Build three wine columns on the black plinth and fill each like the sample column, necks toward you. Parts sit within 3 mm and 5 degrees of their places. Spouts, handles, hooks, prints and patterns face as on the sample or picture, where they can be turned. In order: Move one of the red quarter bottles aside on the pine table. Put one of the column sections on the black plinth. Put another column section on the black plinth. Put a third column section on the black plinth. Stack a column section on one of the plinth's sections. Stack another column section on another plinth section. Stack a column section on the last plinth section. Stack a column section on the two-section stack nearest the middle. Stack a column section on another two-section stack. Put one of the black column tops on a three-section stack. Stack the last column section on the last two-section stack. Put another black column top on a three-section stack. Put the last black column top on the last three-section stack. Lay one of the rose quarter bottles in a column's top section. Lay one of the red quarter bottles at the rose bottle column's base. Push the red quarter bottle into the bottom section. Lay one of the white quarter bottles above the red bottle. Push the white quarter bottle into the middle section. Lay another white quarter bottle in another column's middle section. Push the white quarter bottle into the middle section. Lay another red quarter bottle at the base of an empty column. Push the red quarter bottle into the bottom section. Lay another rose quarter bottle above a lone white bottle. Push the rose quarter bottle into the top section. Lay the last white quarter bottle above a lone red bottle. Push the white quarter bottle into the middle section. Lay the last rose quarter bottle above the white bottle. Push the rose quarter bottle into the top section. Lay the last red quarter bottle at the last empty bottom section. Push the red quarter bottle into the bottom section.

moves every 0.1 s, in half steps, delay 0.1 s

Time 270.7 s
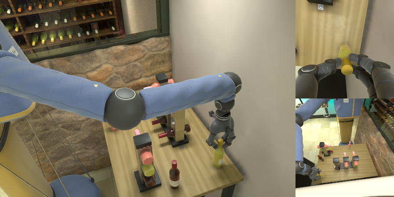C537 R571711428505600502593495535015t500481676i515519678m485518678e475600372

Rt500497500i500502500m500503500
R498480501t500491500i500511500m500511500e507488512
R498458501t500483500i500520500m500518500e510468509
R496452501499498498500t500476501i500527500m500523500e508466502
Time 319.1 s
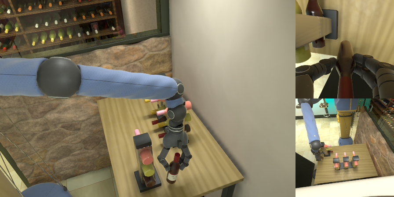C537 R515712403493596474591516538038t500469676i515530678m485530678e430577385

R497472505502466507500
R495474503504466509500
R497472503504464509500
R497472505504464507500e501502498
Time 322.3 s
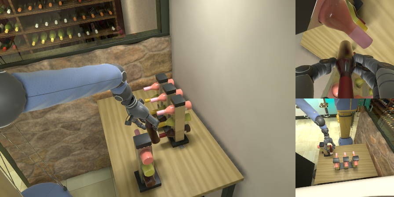C537 R487689445539590519420523555038t500469676i515530678m485530678e416561338

R450512539495470478500e496518491
R450512541495470478500e494544482
R452514541494470478500e496552484
R454516540492472477500e502540499
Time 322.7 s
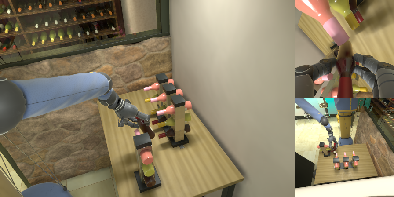C537 R478692453548584525415538537038t500470676i515530678m485530678e416565337

R456516540490472477500e506526510
R458516541490474475500e504534507
R458522543488474474500
R460522543486474476500e506554510
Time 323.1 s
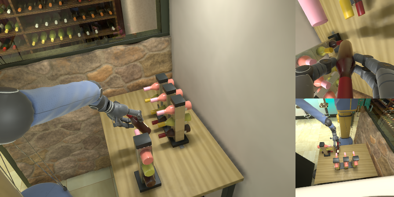C537 R469698463558576530419557513038t500470676i515530678m485530678e418575341

R463518544486474476500e506546516
R466524543486476476500e510540523
R469524546484476475500e508550525
R471526546482476475500e504560524
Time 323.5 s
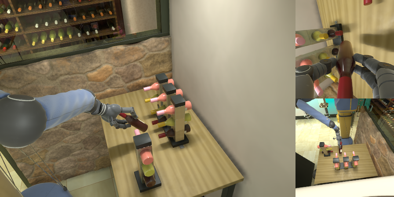C537 R463703471564569533428569494038t500470676i515530678m485530678e419582345

R473528547481478476500e504560530
R478526550481480476500e510550542
R483528549480480474500e511546551
R487528550478478474500e513538559
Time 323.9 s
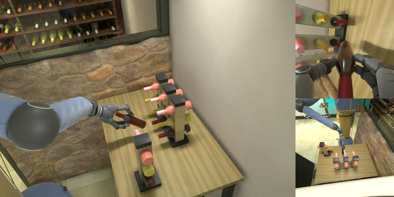C537 R458711483571562534446579469038t500470677i515530678m485531678e422597356

R489528549478480475500e512536563
R492528547478482475500e510538563
R494528548478482475500e509538567
R498526547478482475500e508536570
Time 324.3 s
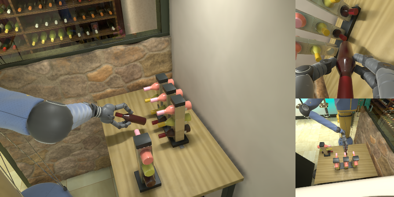C537 R456718493576555534466579449038t500470676i515530678m485531678e424605370

R504524547478482475500e507530574
R505524543476482473500e505530576
R508522541476482473500e504526578
R510520540476484473500e501528575
